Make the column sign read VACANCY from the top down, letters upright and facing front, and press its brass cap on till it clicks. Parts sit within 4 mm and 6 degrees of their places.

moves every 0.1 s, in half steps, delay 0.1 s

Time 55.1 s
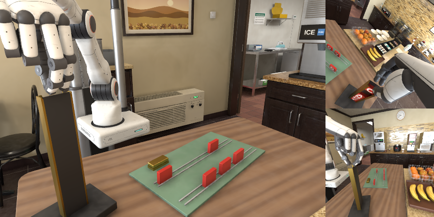C519 R449525359500600499578500438015t521546677i534582678m509582679r485560580l469559572e425493474

Rt500494500r501496506l501497507
R502498505t500499500r500498508
R502498508
Rr500501505l501500502
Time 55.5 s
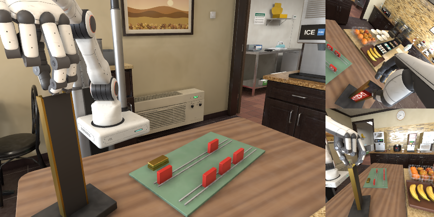C519 R449525359500600500578500438034t521539677i534593678m509594678r486556588l469555579e425493474

Rr500500503l501500502
R499498502r500500503l501500502
R501498503l500500503
R513486510
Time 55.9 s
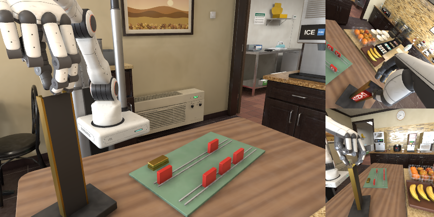C519 R449525360500600500578500438033t521539677i534594678m509594678r486557593l470555582e425493475

R533470519
R560474532500502500500
R584492543
R592510548500502500500
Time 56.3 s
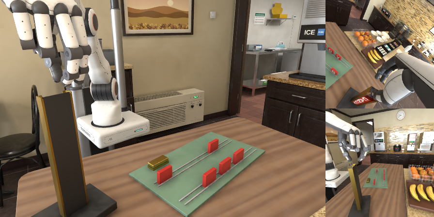C519 R458521364500600500578500437033t521539677i534594678m509594678r486557594l469555584e429489481

R592522548500502500500
R587532545500504500500
R585536544
R587540545498502499500
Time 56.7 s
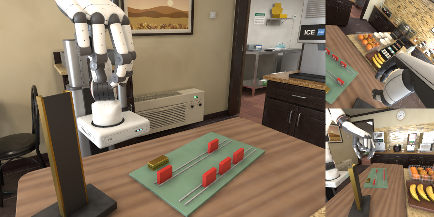C519 R478527374500600501576501435033t521539677i534594678m509594678r486557594l469555584e434484492

R585542544498502499500
R583544545499504497500
R584546543
R580546541500502500500
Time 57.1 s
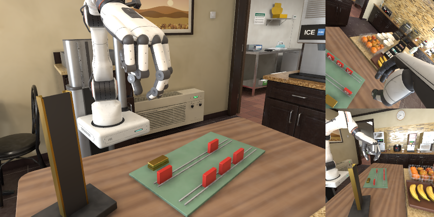C519 R497537383500600500575500433033t521539677i534594678m509594678r486557594l469555584e437481500

R582550542500504500500
R582552542
R580552541499502497500
R579552540499504497500
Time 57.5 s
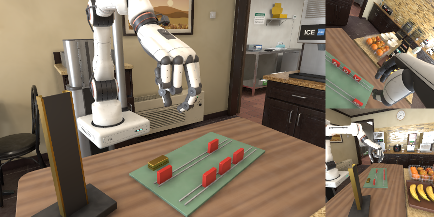C519 R515548392499600500573501432033t521539677i534594678m509594678r486557594l469555584e440481502

R580554541
R580556541500502500500
R579556540501504498500
R577556539
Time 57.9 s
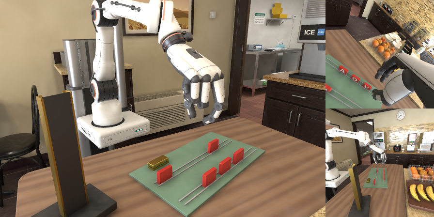C519 R532560400499600501571501430033t521539677i534594678m509594678r486557594l469555584e445482502

R577558539499502497500
R575558538498502499500
R574560540498504499500
R572562539
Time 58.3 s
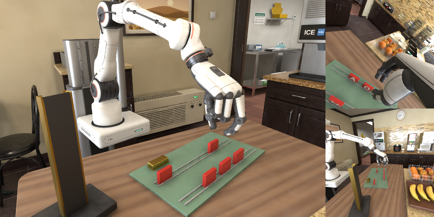C519 R549573408499600501570501428033t521539677i534594678m509594678r486557594l469555584e453485500

R570562535501502498500
R554554526501502498500
R539546520
R518526513
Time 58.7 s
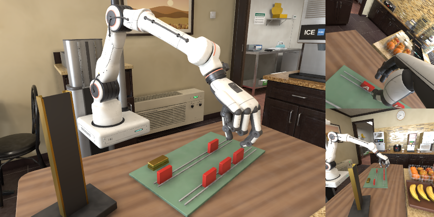C519 R563586415499600501569502427033t521539677i534594678m509594678r486557594l469555584e462489497

hold
hold
hold
hold
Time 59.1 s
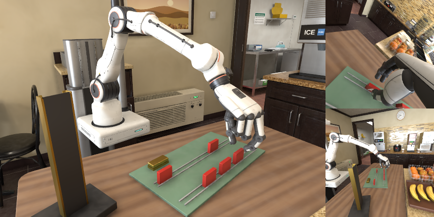C519 R565588416499600501569501427033t521539677i534594678m509594678r486557594l469555584e462489497

hold
R498498499
R498498496
hold
R496498500
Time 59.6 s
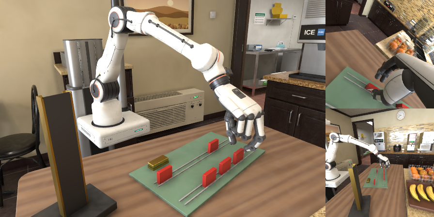C519 R565589416500600501569501427033t521539677i534594678m509594678r486557594l469555584e462489497

hold
hold
R496508502
R496518502498500499500t500503500i500496500m500497500
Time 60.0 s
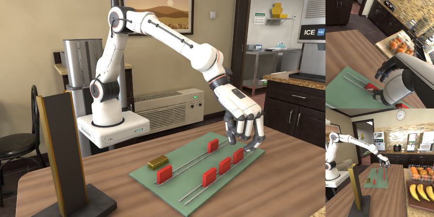C519 R564589416500600501569501427033t521539677i534594678m509594678r486557594l469555584e462489497

R496522502t500506500i500494500m500495500
R496520502i500494500m500495500
R496518502t500505500i500494500m500495500
R497518501t500505500i500494500m500495500
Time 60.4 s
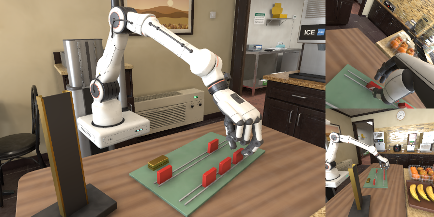C519 R564594416500600500568500427022t521545677i534588678m509589678r486557594l469555584e463489496

R498510499i500494500m500495500
Rt500505500i500493500m500495500
Rt500505500i500493500m500495500
Rt500501500i500498499m500495500
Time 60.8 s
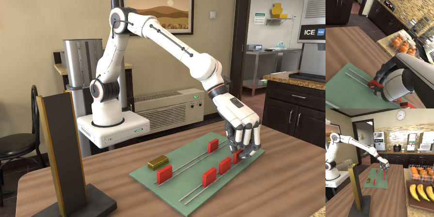C519 R564596416500600500569500427010t521550677i534580679m509582678r486557594l469555584e463490496

Rt500502500i500496499m500499500
Rt501507498i499495499m500499499r500500499l501500499
R497496501t501513496i499493498m500497498r500500496l501501496
R496480500t501516495i498492497m500495497
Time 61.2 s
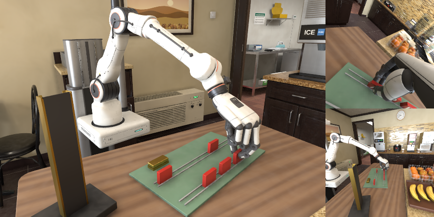C519 R564596416500600500568500427009t521550677i534579679m509581678r486557594l470555584e463490496

R490460497t501514495r500500496l501501496
R472436489i498491497r500500496l501501497
R454422481t502513496m499494497r500500496l501501497
R440418473500498500500i498492497r500501496l500501497
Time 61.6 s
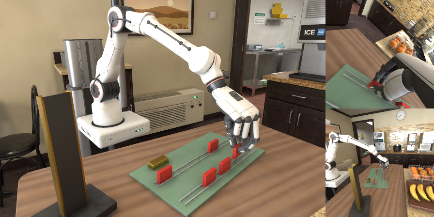C519 R562588415500600500568500427007t521551676i534578679m509581678r486557589l470557579e460488498

R433422469500496500500r500501496l500501497
R427424466
R426426465500498500500r500501496l500501497
R422428463499496502500
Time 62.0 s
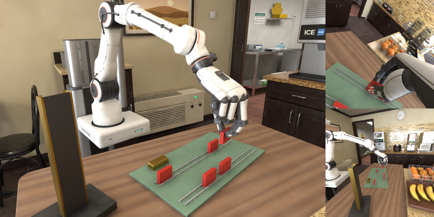C519 R546570407501600499570499428007t521551677i534578679m509581677r486558584l470558575e448483502

R422430463
R421432465500498500500r499502498l500501499
R421434465500498500500
R420434464500496500500
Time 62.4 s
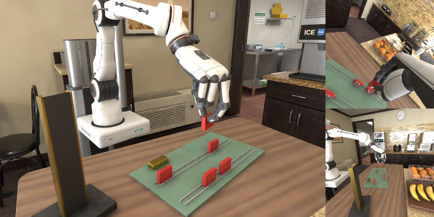C519 R530555400501600499571498430007t521551677i534578679m508581677r486559580l469560573e442481504

R419434461
R418438463
R416438462501498503500
R416440462499496502500
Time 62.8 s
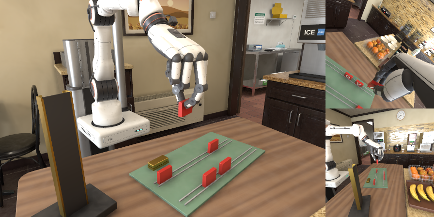C519 R513541391502600499573498431007t521551677i534578679m508581677r486560580l469560572e438481504

R417442460
R414442461500498500500
R414444461
R414450461500496500500
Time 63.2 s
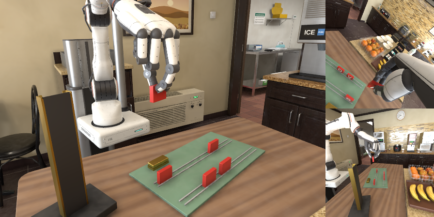C519 R495529382502600498574497433007t521551677i534578679m508581677r486560580l469560572e435481499

R411452459
R409454458
R411458459501498503500
R409462458499496502500
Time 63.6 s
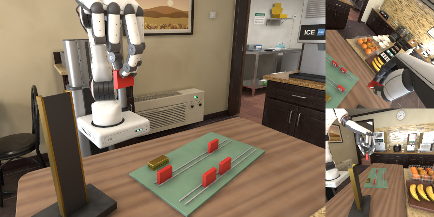C519 R476519373503600498576497435007t521551677i534578679m508581677r486560580l469560572e432485489

R407470457
R409486458500498500500
R416504462t503514496i498492497m500495498r500501499
R434518470
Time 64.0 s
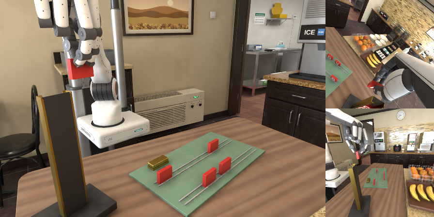C519 R459513365503600497577496437007t521551677i534578679m508581677r486560580l469560572e428490479

R456522480
R479516493
hold
hold
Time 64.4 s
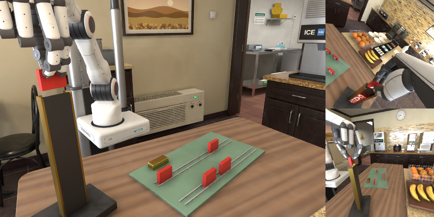C519 R448518359503600498577496437007t521551677i534578679m509581678r486561579l469560572e424493474

hold
hold
hold
R502498504
hold
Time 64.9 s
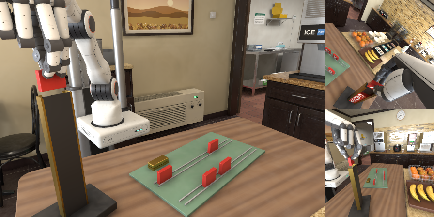C519 R448518359503600498577497437007t521551677i534578679m509581678r486561579l469560572e424493474

R502498505
hold
hold
hold
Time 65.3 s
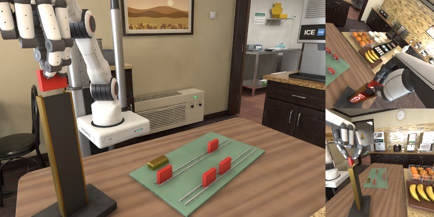C519 R449518360502600498577497437007t521551677i534578679m509581678r486561579l469560572e425493474

R499500502503502499500
R498504499504508498500
R497506498504512498500
R497506501504512498500
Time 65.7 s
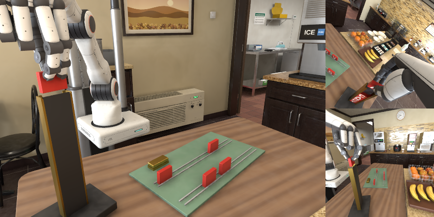C519 R448519359503600499575497434007t521551677i534578679m509581678r486561579l469560572e425493474

R499506502503508499500
R499508502
R501508503
R501508503
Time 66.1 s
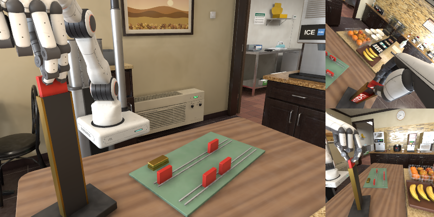C519 R448521359504600501572498430007t521551677i534578679m509581678r486561579l469560572e425492475

R501506503
R499506502
R499508502t504514496
R498508503
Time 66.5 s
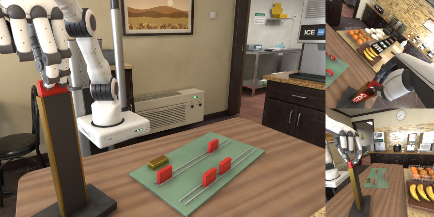C519 R448523359504600501572498430007t521551677i534578679m509581678r486561579l469560572e425492476

R500506504t502507498i499496499m500497499
R501504503t499500500i500499500m500499500
Rt500499500i500501500m500501500
Rt500499500i500501500m500502500
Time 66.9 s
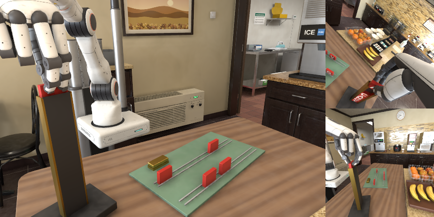C519 R448525359504600501572498430009t521550677i534579679m509581678r486561579l469560572e425491477

Rt500498500i500502500m500503500
Rt500498500i500503500m500503500
Rt500492500i500512500m500508500r500500504l501497503
Rt500491500i500514500m500510500r500498505l500498504
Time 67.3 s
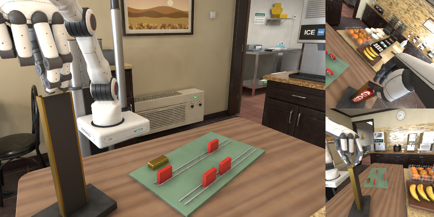C519 R448525359504600501572498430018t521546677i534585679m509587678r486560580l469559573e425491477

Ri499509499m500507500r500497510l501497508
Rl500499505
Rt501499500r500500505
R508494507r500500503l500500502
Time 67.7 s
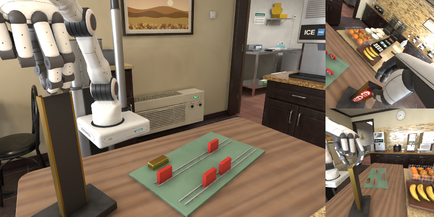C519 R448525359504600501572498430033t521539677i533593678m509593678r486558590l469557580e425491477

R530480512r500500503l501500502
R557474521l501500502
R583480531r500500502l501500502
R597498536499502502500
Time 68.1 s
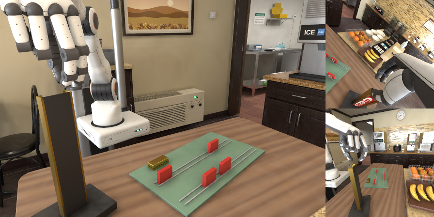C519 R457521362504600501571498430033t521539677i533593678m509593678r486558593l469556582e427490478

R601518537l500499502
R596536534
R590548532
R588554531500502500500
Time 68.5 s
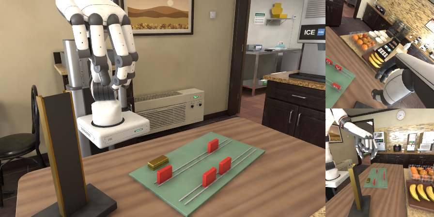C519 R480528370503600501571499429033t521539677i533593678m509593678r486558594l469555584e434485489

R584560530l501500500
R583566529
R578568528498500499500
R576572527498502499500
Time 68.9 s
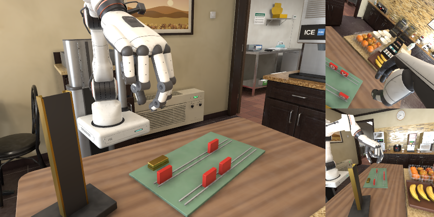C519 R499542376502600501570500429033t521539677i533594678m509594678r486558594l470555584e438484493

R575574526
R573578525499500502500
R570580526
R569582525498502499500
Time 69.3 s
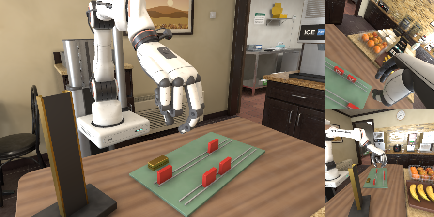C519 R515560381500600501570501428033t522539677i533594678m509594678r486558594l470555584e443484494

R565580523498502499500
R565584523
R562586521498502499500
R554582519498502499500
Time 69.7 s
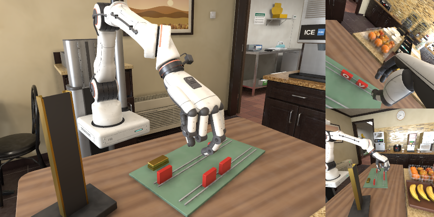C519 R529578386500600501569501427033t522539677i533594678m509594678r486558594l470555584e449487491

R539568516
R521544507
R507520504
hold
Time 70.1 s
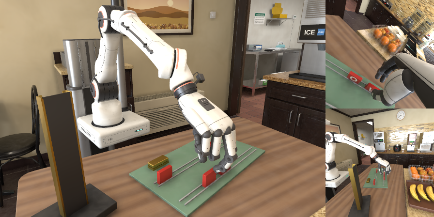C519 R535589388500600501569501427033t522539677i533594678m509594678r486558594l470555584e453489489

hold
R498498499
R498504499
R497512498
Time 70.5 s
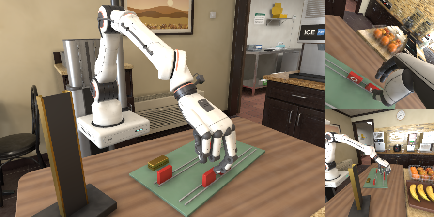C519 R535589388500600500569500427033t522539677i533594678m509594678r486558594l470555584e453489488

R494518499t500505500i500496500m500496500
R496520500t500506500i500495500m500495500
R497520501500500500500t500506500i500495500m500495500
R498520499t500505500i500495500m500495500
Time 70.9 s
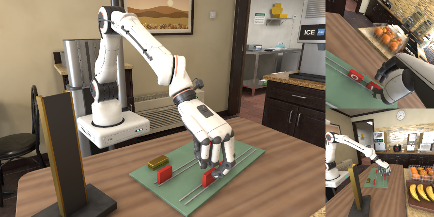C519 R535593388500600500569500427023t522545677i533589678m509589678r486558594l470555584e454490487

R497516501t500505500i500495500m500495500
R499508502t500505500i500495500m500495500
R499502502t500505500i500495500m500495500
Rt499505500i500495500m500495500
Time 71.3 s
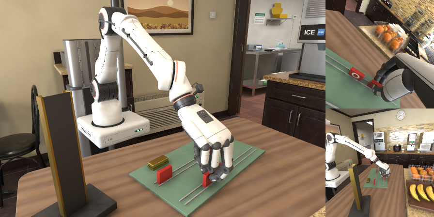C519 R535596388500600500569500427011t522550677i533583678m509583678r486558594l470555584e454490486

Rt499501500i500495500m500495500
Rt500503498i500499499m500499499
Rt501509497i499498499m500498498r500500498l500500498
R497490501t501514495i499496498m499496497r500500496l501500496
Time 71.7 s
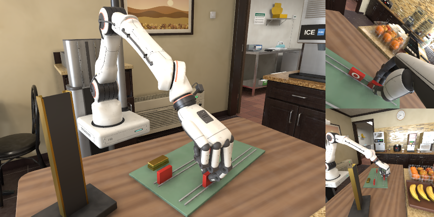C519 R535596388500600500569501427009t522551677i534581678m509581678r486558593l470555584e454490486

R496470500t501514496i499494498m499494497r500500496
R488448498r500500496l501501496
R472426493500498500500t501512497r500500496l501501496
R457410487r500500496
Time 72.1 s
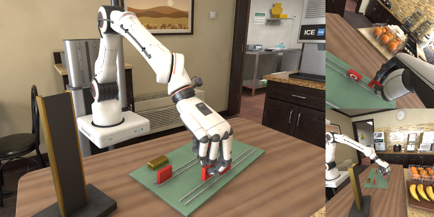C519 R532587387500600500569500428007t522552676i534581678m509581678r486557588l470556579e451488489

R445404483500496500500r500501496l500501497
R439408482500496500500r499501496l500501497
R435408481501496498500
R430412481500496500500r499501496l500501497
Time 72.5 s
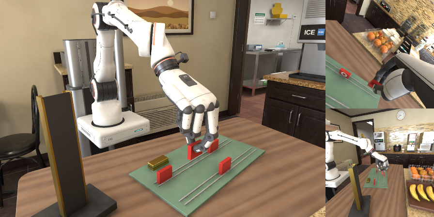C519 R519566383501600500571499429007t522552677i534581678m509581678r486558583l470558575e444485493

R429414478500496500500
R429414478
R425414478500496500500r500502499l500501499
R423416477500496500500
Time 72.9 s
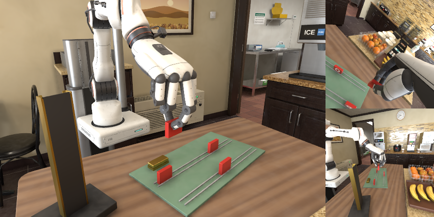C519 R504548378502600499573498431007t522552677i534581678m509581678r486559580l469559572e439483495

R423420477500496500500
R420422475r500502499
R417422476500496500500
R417428476
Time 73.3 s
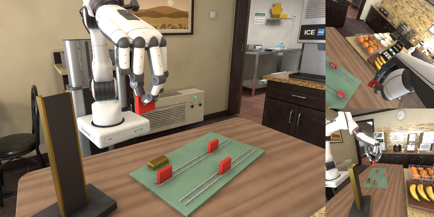C519 R488531372502600498574497433007t522552677i534581678m509581678r486561579l469559572e435484492

R414430474500496500500
R412436473500496500500
R406440472500496500500
R402452470502496501500
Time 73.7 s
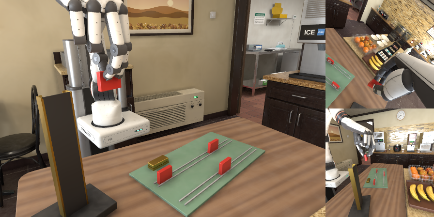C519 R469517366503600498576496435007t522552677i534581678m509581678r486561579l469559572e431488483

R402474470
R410496472500498500500
R433516480
R459524491
